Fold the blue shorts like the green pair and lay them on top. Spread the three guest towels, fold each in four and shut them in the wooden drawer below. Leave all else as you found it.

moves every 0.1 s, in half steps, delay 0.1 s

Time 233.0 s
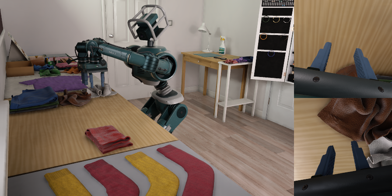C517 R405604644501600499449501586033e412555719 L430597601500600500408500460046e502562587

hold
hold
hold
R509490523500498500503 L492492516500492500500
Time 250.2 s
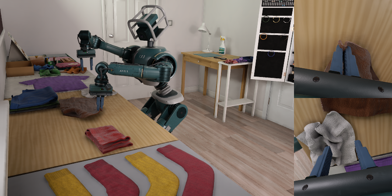C517 R403590673500600500409500459046e402553747 L437620574488599496407487465004e518574582

L515500484
L506500494498498499500
R500500500 L500500500
hold
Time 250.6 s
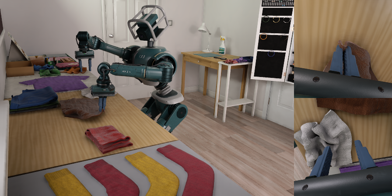C517 R401591671500600500411500454046e402554744 L440620571489599495408488462004e520574582

hold
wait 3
R510512492500502500500e502494497
R520524484499504502500e501500491
R522528481499506502500
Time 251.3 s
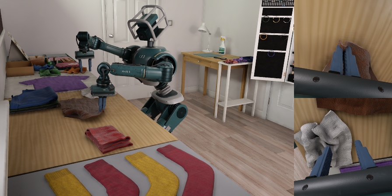C517 R402592670500600500411500454046e402554744 L439620571489599495408488462004e520574582

R521528483500506500500
R523528484500506500500
R524528482499504502500
R522528481499504502500
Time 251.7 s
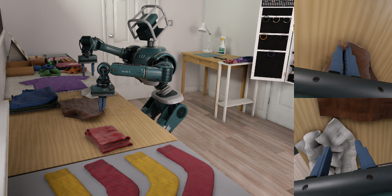C517 R407598666500600500409499458046e402556741 L439621571489599495408488462004e520574582

R522528481500506500500
R524530482500506500500
R523528484499506502500
R522528481499506502500
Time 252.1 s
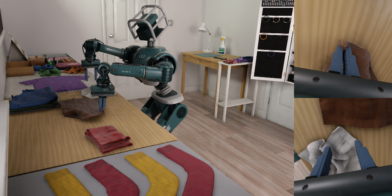C517 R412604662499600500408499462046e402558737 L439621571489599495408488462004e520574582

R522528481499506502500
R524528482500506500500e505506482
R523528484500506500500e507500483
R522528481499506502500e506506480
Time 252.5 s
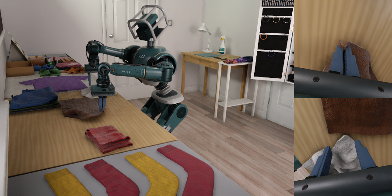C517 R417611659498600499406498466046e403560733 L439620571489599495408488462004e520574582

R522528481499504502500
R522528481500504500500
R520526484500506500500
R513516492
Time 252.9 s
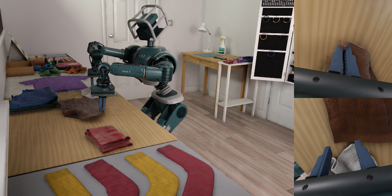C517 R422617655497600499405497470046e405562728 L439621571489599495408488462004e520574582

hold
R500500500
hold
R500502500
R500510500500502500500
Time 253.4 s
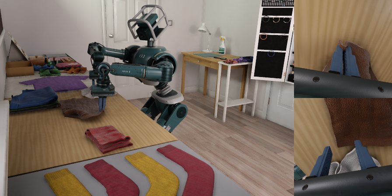C517 R424619653497600499404497472046e405563727 L439621571489599495408488462004e520574582

R499518502
R499524502500502500500
R499524502500502500500
R499524502500504500500
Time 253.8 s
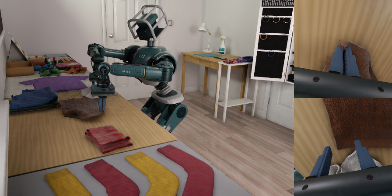C517 R423623654497600499404497473046e404565727 L439621571489599495408488462004e520574582

R499524502
R499522502500502500500
R499522502500502500500
R500524500500504500500
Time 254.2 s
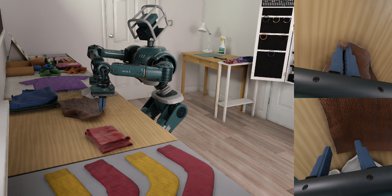C517 R423628654497600499403497475046e404568727 L439621571489599495408488462004e520574582

R502522501e500504500
R502514501
hold
hold
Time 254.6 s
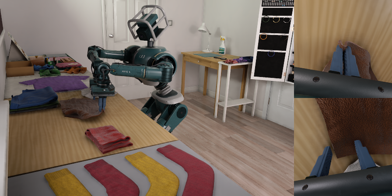C517 R423632654497600499403497477046e404569727 L439621571489599495408488462004e520574582

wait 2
R500504500
R500506500
R500508500
R500508500
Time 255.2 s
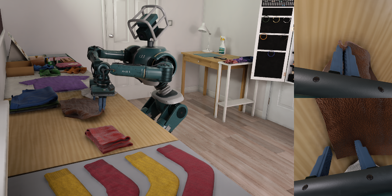C517 R423633654497600499403497477046e404570727 L439620571489599495408488462004e520574582

R500510500
R500510500
R499510502
R500500500
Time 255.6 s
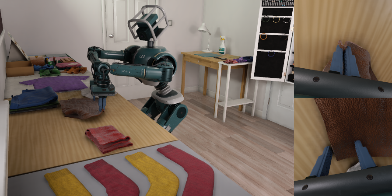C517 R423634654496600499403496477046e404570727 L439620571489599495408488462004e520574582

hold
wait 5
R500504500
R500506500
hold
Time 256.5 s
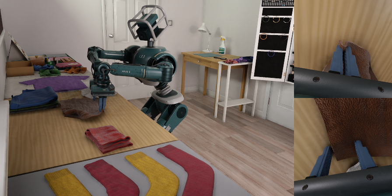C517 R423634654496600499403496477046e404570727 L439620571489599495408488462004e520574582

R499506502
hold
R500508500
hold
R497508501500500500496
R496506499
R496506499500500500492
R494506498
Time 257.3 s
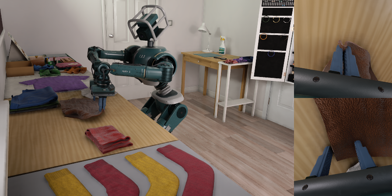C517 R423634654496600499403496477046e404570727 L440620571489599495408488462004e520574582

R493506500500500500488
R493508500
R497506501501500498490
R497508501
